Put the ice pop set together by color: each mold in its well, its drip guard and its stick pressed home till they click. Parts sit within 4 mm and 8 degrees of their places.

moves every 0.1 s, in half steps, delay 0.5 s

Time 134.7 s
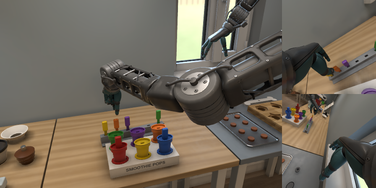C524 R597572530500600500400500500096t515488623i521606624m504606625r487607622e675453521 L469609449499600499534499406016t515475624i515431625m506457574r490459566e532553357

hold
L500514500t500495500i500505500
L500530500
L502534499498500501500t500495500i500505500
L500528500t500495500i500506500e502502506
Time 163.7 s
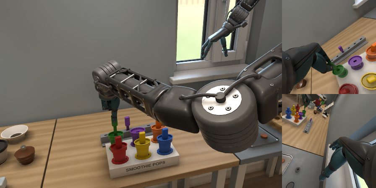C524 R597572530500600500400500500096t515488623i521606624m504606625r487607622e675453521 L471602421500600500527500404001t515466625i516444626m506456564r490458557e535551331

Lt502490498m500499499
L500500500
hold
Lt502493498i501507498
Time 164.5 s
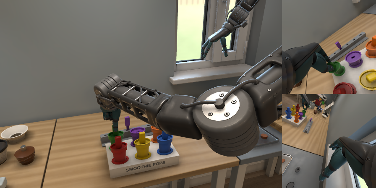C524 R597572530500600500400500500096t515488623i521606624m504606625r487607622e675453521 L471609421500600500528500404002t515466625i516444626m506455564r490458557e536553333

Lt500511499i499487499m500499503r500501504
Lt500507499i499489499m500501507r500502506
Lt500504499i500493499m500501504r500502507
Lm500503505r500501505
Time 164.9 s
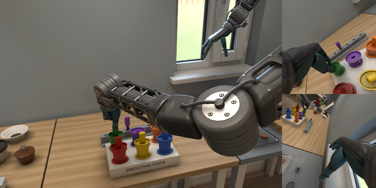C524 R597572530500600500400500500096t515488623i521606624m504606625r487607622e675453521 L471609421500600500528500404004t515468625i516442626m506455564r490458557e536553333

Lt500499500i500501500m500501504r500500503
Lm500501504r500500502
hold
L500498500m500499502
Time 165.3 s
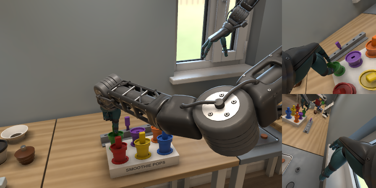C524 R597572530500600500400500500096t515488623i521606624m504606625r487607622e675453521 L471610421500600500528500404018t515476624i515431625m506456569r490460562e536553333

L500490500
L500482500
L499474498e494486491
L498470501
L497472511500502500500
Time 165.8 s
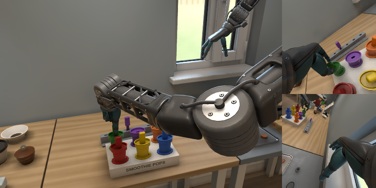C524 R597572530500600500400500500096t515488623i521606624m504606625r487607622e675453521 L471610421500600500528500404016t515475624i515431625m506457573r490460566e536553333

L496480524501504502500
L496490526499504502500
L497502519498504501500
L496512509
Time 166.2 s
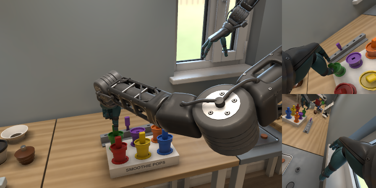C524 R597572530500600500400500500096t515488623i521606624m504606625r487607622e675453521 L471605421500600500528500404016t515475624i515432625m507456574r490460566e535551331

L499516502
L501520498
L505524497
L507526494
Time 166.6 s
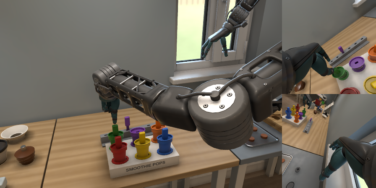C524 R597572530500600500400500500096t515488623i521606624m504606625r487607622e675453521 L470602425499600499525499403016t515475624i515432625m507456574r490460566e534550335

L508530492
L509530494
Lt499502501
L509530496t499503502
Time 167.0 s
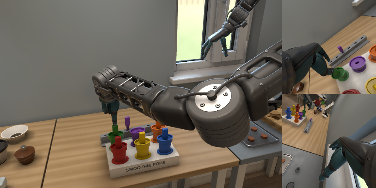C524 R596572530500600500400500500096t515488623i521606624m504606625r487607622e675453521 L470604426499600499525500403016t515474624i515432625m507456574r490460566e534551336

hold
L509528496
L506512498t498504502
L503494503t498505502
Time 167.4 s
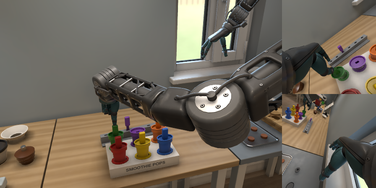C524 R596572530500600500400500500096t515488623i521606624m504606625r487607622e675453521 L470605426499600499525499403014t516473623i515432625m507456574r490460566e534551336

L504474514
L508458531502498501500t500501500
L523466564502494501500t501498499
L539488595500492500500
L541514601500490500500t501498499e493508562
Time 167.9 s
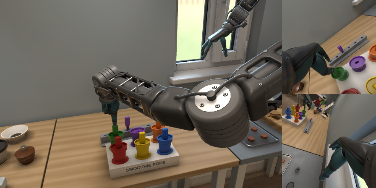C524 R597572530500600500400500500096t515488623i521606624m504606625r487607622e675453521 L470604426499600498525498403017t514476625i515432625m507456574r490460566e534551337

L533532587500490500500
L520548555500492500500
L512554532
L505546511501498502500
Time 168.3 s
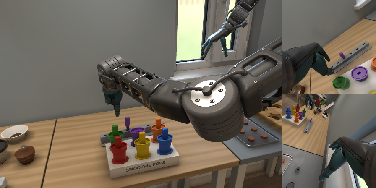C524 R597572530500600500400500500096t515488623i521606624m504606625r487607622e675453521 L475598439499600499528499404017t515476625i515432625m507456574r490460566e532551343

L503530503
L500516500
hold
hold
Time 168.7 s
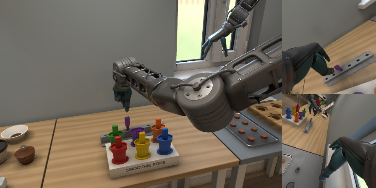C524 R597572530500600500400500500096t515488623i521606624m504606625r487607622e675453521 L480607452499600499533499406016t515475624i515432625m507456574r490460566e533554353

hold
hold
L499516498499500498500t500495500i500504500
L498530499
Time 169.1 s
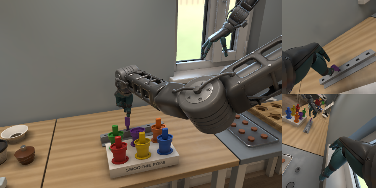C524 R597572530500600500400500500096t515488623i521606624m504606625r487607622e675453521 L480611453498600499534500406016t515475624i515432625m507456574r490460566e534556354

L500534500t500495500i500504500
L501528502t500496500i500504500
L500520500t500496500i500504500
L499512498t500496500i500505500
Lt500495500i501505500
Lt500496500i501505500
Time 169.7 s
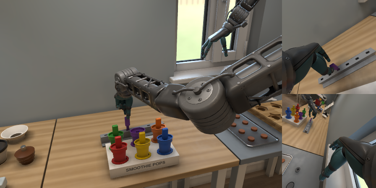C524 R597572530500600500400500500096t515488623i521606624m504606625r487607622e675453521 L480616453499600499534499406010t515471624i515435625m507456574r490460566e535557355

hold
Lt500496498i500504498
Lt501492497i501508497m500500497r500500497
L500496500i501507497
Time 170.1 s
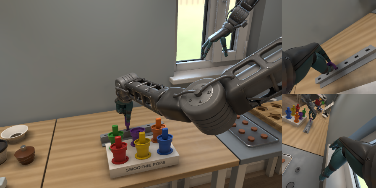C524 R597572530500600500400500500096t515488623i521606624m504606625r487607622e675453521 L480619453499600499534499406004t515466624i515439625m507456574r490460566e536558356

L500474500t500492498i501508498m500500497r500500497
L500446500m500500497r500500497
L499416496500502500500m500500497r500500497
L505396486500504500500t501492498m500500497e479464468
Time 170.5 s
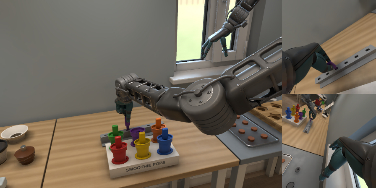C524 R597572530500600500400500500096t515488623i521606624m504606625r487607622e675453521 L480619453499600499534499406001t515465625i516441625m506456574r490460566e536558356

L518404458500508500500m500500497r500499497
L530426432499510498500
L539462418499508498500m500500497r500499498
L539488418500506500500
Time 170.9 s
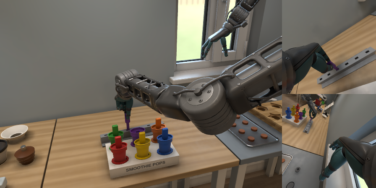C524 R597572530500600500400500500096t515488623i521606624m504606625r487607622e675453521 L480611453499600499534499406001t515464624i516442625m507456570r490460562e534555353

L535502429500506500500m500500497r500499499
L527504444
L517506463
L509510479499502498500
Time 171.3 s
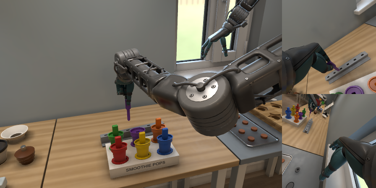C524 R597572530500600500400500500096t515488623i521606624m504606625r487607622e675453521 L484593442498600499528499404001t515464624i516442626m507456567r490459558e533550338

L504506493
hold
hold
hold
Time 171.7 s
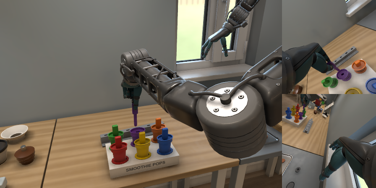C524 R597572530500600500400500500096t515488623i521606624m504606625r487607622e675453521 L491593428498600499525500403001t515464624i516442626m507456564r490458557e537549324

hold
L499504498502498499500
L497510497504496499500
L499510496504496499500
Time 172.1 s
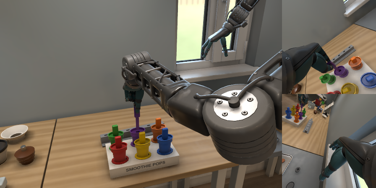C524 R597572530500600500400500500096t515488623i521606624m504606625r487607622e675453521 L492594426499600499525499403001t515464624i516442626m507456564r490458557e538549323

L500508500
L500512500
L500516500
L500512500
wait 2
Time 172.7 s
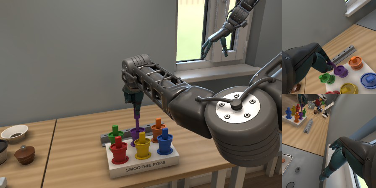C524 R597572530500600500400500500096t515488623i521606624m504606625r487607622e675453521 L492595426499600501527501404001t515464624i516442626m507456564r490458557e539550322

hold
L500520500
L500540500
L502548499
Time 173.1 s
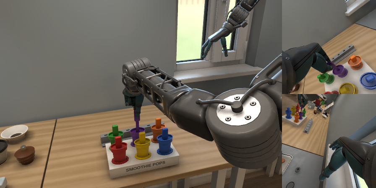C524 R597572530500600500400500500096t515488623i521606624m504606625r487607622e675453521 L492598426499600501527501404001t515464624i516442626m507456564r490458557e539550322

L500544500
L500534500
L501520502
L500510500
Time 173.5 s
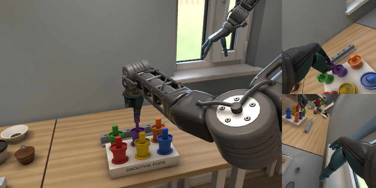C524 R597572530500600500400500500096t515488623i521606624m504606625r487607622e675453521 L492602426499600501527501404001t515464624i516442626m507456564r490458557e540552323

hold
hold
Lt502494498i501505498
Lt500498499i500502499
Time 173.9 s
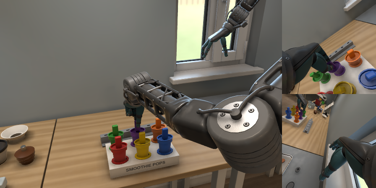C524 R597572530500600500400500500096t515488623i521606624m504606625r487607622e675453521 L492610426499600501527501404001t515464624i516442626m507456564r490458557e541554324

Lt500501500i500499500
Lt500503500i500497500
Lt500505500i500495500
Lt500511500i499490500m500500502r500501504
Lt500508500i499492500m500501507r500501505
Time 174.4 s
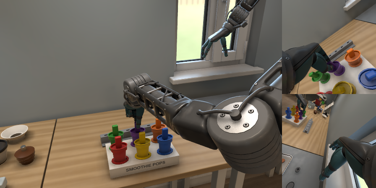C524 R597572530500600500400500500096t515488623i521606624m504606625r487607622e675453521 L492610426499600501527501404001t516464624i516442625m507456564r490458557e541554324

Lr500502506
Li500499500m500500504r500501505
Lm499500502
Li500501500m499500502r500500502
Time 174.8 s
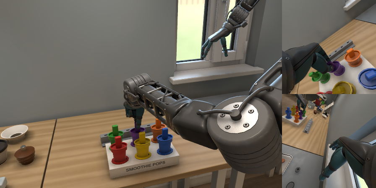C524 R597572530500600500400500500096t515488623i521606624m504606625r487607622e675453521 L492610426499600501527501404007t515468624i516438625m507456564r490458557e541554324

Lr500500501
L500498500m500500502r500500501
L500490500m500500502
L500482500m500500502
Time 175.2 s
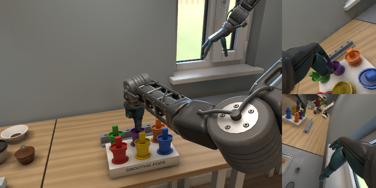C524 R597572530500600500400500500096t515488623i521606624m504606625r487607622e675453521 L492610426499600501527501404016t515475624i515431625m506457570r490460565e541554324

L500474500
L499468502m500499501
L497470513498502501500
L494478524
L495492528498502501500
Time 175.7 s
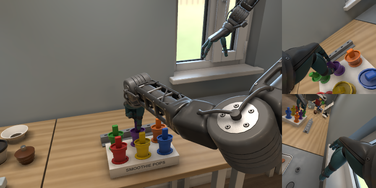C524 R597572530500600500400500500096t515488623i521606624m504606625r487607622e675453521 L492608426499600501527501404016t515475624i515431625m506457573r490460566e541554323

L497502521496502501500
L499510511e493498512
L499514502
L499520498
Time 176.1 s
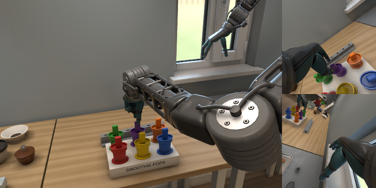C524 R597572530500600500400500500096t515488623i521606624m504606625r487607622e675453521 L491602428499600500526501403016t515475624i515431625m506456574r490460566e539553326

L505524495
L506526492
L506530492
L509530494499502498500t499501501
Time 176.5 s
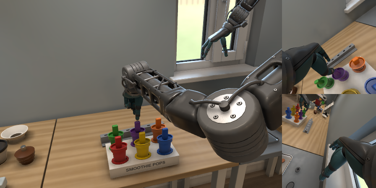C524 R597572530500600500400500500096t515488623i521606624m504606625r487607622e675453521 L491603431499600499525499403016t515475624i515431625m506456574r490460566e537553329

hold
hold
L504512499500500500500t499511501i500493500
L503492503t499520501i500487500
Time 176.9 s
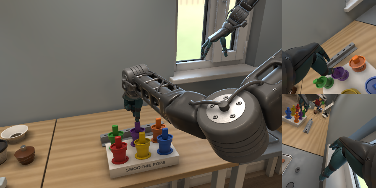C524 R596572530500600500400500500096t515488623i521606624m504606625r487607622e675453521 L490605431498600499525499403015t516474624i515431625m506456574r490460566e538553328

L501466504502500501500t499522500
L499436502t500513500
L506410498t500501500
L520394497t501495500
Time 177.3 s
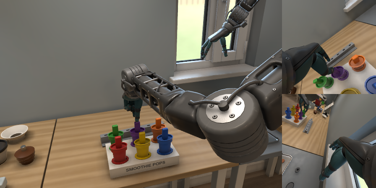C524 R596572530500600500400500500096t515488623i521606624m504606625r487607622e675453521 L491605431499600498525499403014t516473624i515431625m506456574r490460566e538553329

L544398493
L567416489
L587454486t500499500
L592486487e513488464
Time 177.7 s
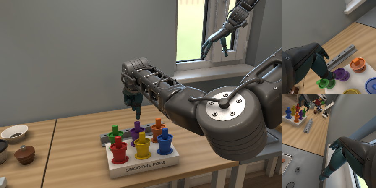C524 R597572530500600500400500500096t515488623i521606624m504606625r487607622e675453521 L491595431498600499525499403041t515494624i515419625m506456574r490460566e536550328

L579502488
L562504490
L542506495
L526508495
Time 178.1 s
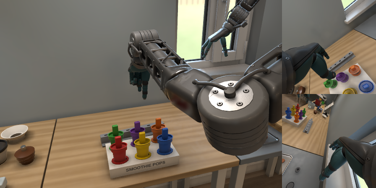C524 R597572530500600500400500500096t515488623i521606624m504606625r487607622e675453521 L502575429498600499525500403036t515489624i515419625m506456574r490460566e536544321

L512506499
hold
hold
hold
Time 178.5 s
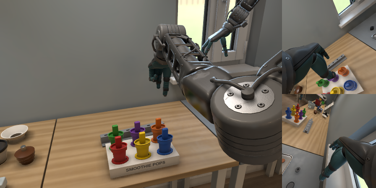C524 R597572530500600500400500500096t515488623i521606624m504606625r487607622e675453521 L518575427498600499525500403036t515489624i515419625m506456574r490460566e539544316

hold
hold
hold
hold
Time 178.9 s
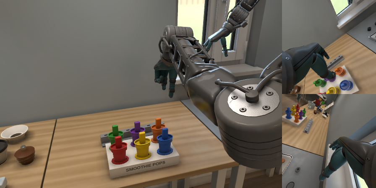C524 R597572530500600500400500500096t515488623i521606624m504606625r487607622e675453521 L520576427498600499525500403036t515488624i515419625m506456574r490460566e539544316

hold
hold
hold
hold
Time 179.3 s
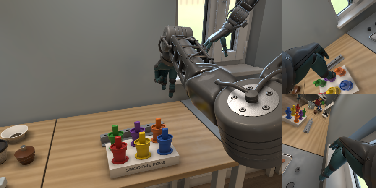C524 R597572530500600500400500500096t515488623i521606624m504606625r487607622e675453521 L520576427498600499525500403036t515489624i515419625m506456574r490460566e539544316

hold
hold
hold
hold
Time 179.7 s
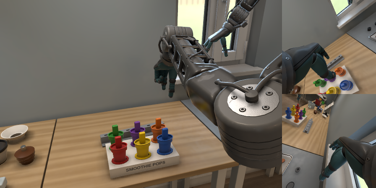C524 R597572530500600500400500500096t515488623i521606624m504606625r487607622e675453521 L520576427498600499525500403036t515489624i515419625m506456574r490460566e539544316

done
